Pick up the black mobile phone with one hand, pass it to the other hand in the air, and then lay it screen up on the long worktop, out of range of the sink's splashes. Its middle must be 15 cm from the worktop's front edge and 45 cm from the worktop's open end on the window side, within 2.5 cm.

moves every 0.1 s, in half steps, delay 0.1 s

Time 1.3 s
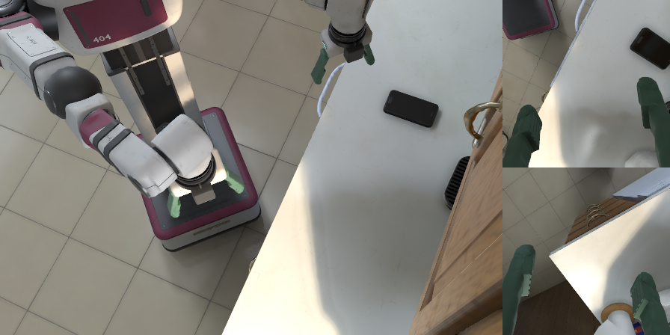C568 R458752333500600500594500535100e410713364 L523780411500600500594500535100e527723473

hold
R500504498500502498500 L508504506502500498500
R502510492500508496500 L519512513506502496500
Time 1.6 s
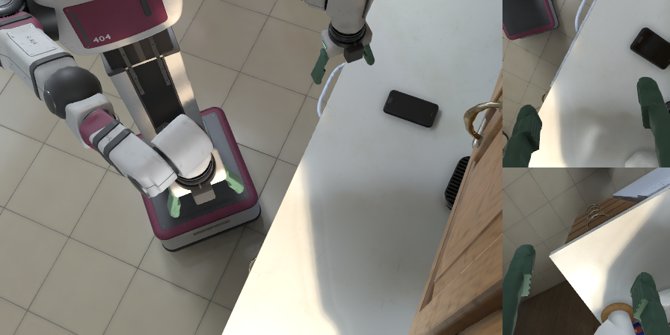C568 R458752333500600500594500535100e410713364 L523780411500600500594500535100e527723473

R503520484502514494500 L537524526510506494500
R505530478504522490500 L560538539514510489500
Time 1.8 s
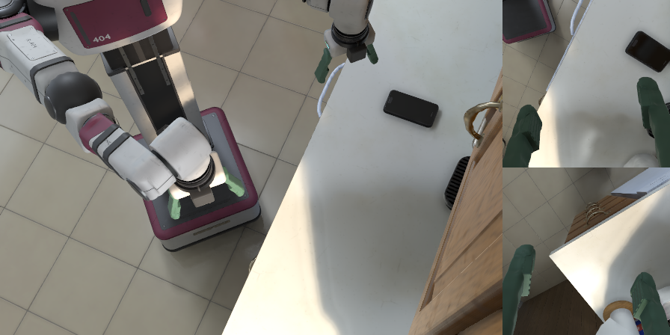C568 R459753332502600500595498531100e409715363 L525782413502600503594497534100e527724474

R505538474503528486500 L572546547513516487500e486464503
R503542470503530484500 L578552548513522487500e492472504
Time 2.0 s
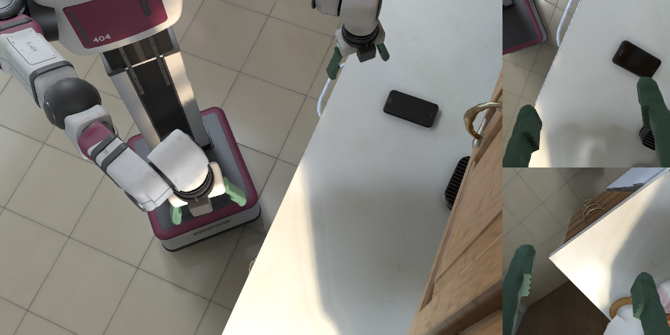C568 R459757329506600501597493522100e408717362 L533787418506600508595492529100e526721475

R500542468505532484500 L580556546510526490500e494482498
R499542472505532486500 L578558542506530492500e498506508
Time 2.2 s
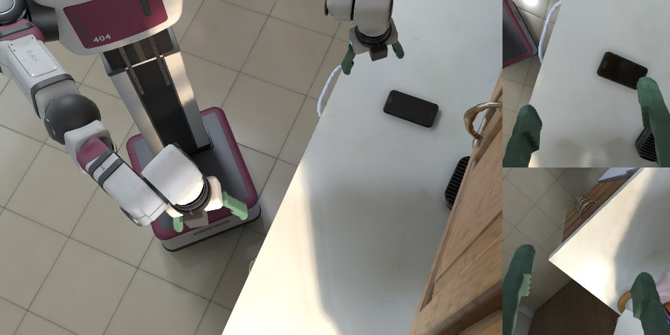C568 R459762326513599501599487510100e406724358 L542793423511599512597487520100e525718475

R499542476505532486500 L574560540502534490500
R497542478507532486500 L570560535496536490500e504550532
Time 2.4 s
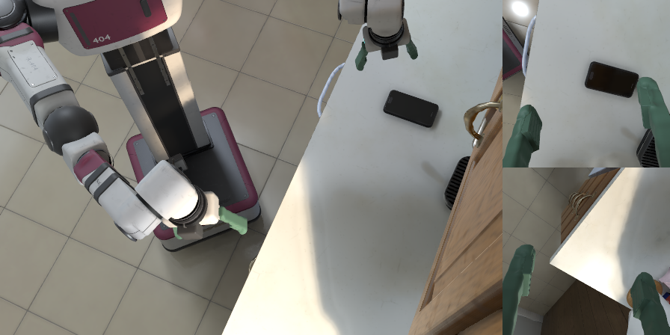C568 R459767322518598502598482497100e404730356 L550799428515598512598484508100e525718476

R495540478507532486500 L561558525492536492500e500560542
R493542480507532486500 L551556518488536491500e496564540
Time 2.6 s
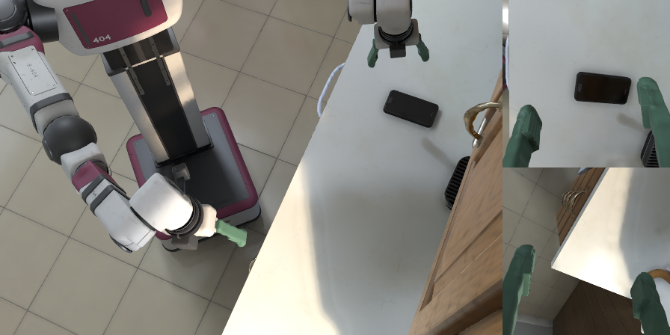C568 R459771320524597502596477484100e402735354 L558806432518598508598482495100e525724479

R489542481507532486500 L543552510485536489500e492562538
R487540483507532486500 L534548504485534489500
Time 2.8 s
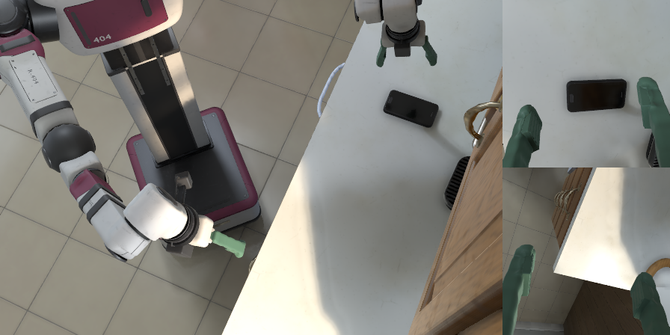C568 R458776318529596501592472472100e399742353 L563812434522598500596479482100e525731483

R485538485509530488500 L526542499485532489500
R487534489508526490500 L520536495485528489500
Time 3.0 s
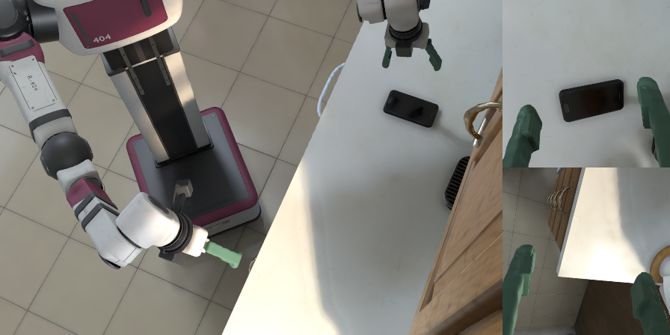C568 R457780316534594500586469460100e396748353 L566817434525597492592474472100e524738487

R492526492506520492500 L514530493488522491500
R494518494504514496500 L508520496492516494500
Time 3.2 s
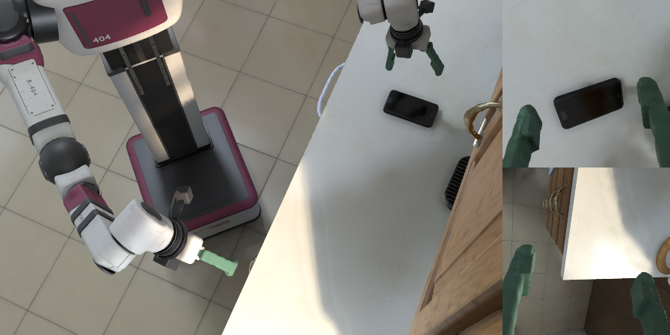C568 R456784315538593500581467451100e393753352 L568821434527595485588469464100e523744490

R496510498504506498500 L504510496496508496500
hold
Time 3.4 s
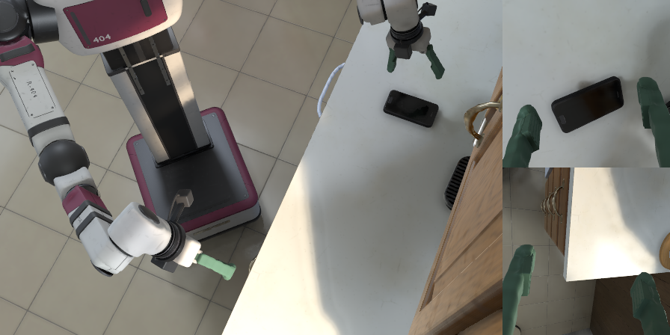C568 R455785314539592499578467447100e392755352 L569823433528594481585467460100e521747492

R498500500500500500500
hold
